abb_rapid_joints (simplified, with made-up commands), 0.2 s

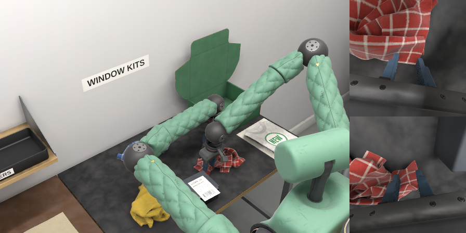R joints -52 146 49 130 95 -57 82, 597 -101 38, 14 1 -99, -7 100 0, 34. L joints 93 3 -94 84 99 -102 24, 703 -203 29, -15 25 -96, 85 53 1, 37. Torso joints 491. Base. Camera -288 776 1223, 63 -50 -59, -63 -78 -2
T_ROB_R: MoveAbsJ [-52.4,146.4,49.2,130.0,95.1,-56.6,82.4], v10, fine, tool0;
T_ROB_R: g_MoveTo 34.0;
T_ROB_L: MoveAbsJ [92.9,3.0,-94.1,84.3,99.2,-102.1,23.7], v10, fine, tool0;
T_ROB_L: g_MoveTo 37.0;
Set_torso [491.3];
Set_base [0.0,0.0,0.0];

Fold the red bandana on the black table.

T_ROB_R: MoveAbsJ [-53.5,146.5,49.0,130.0,93.7,-56.4,83.2], v50, fine, tool0;
T_ROB_L: MoveAbsJ [92.4,3.1,-94.2,84.2,99.0,-101.6,23.4], v20, fine, tool0;
Set_torso [492.4];
Set_base [-0.1,-0.1,0.0];
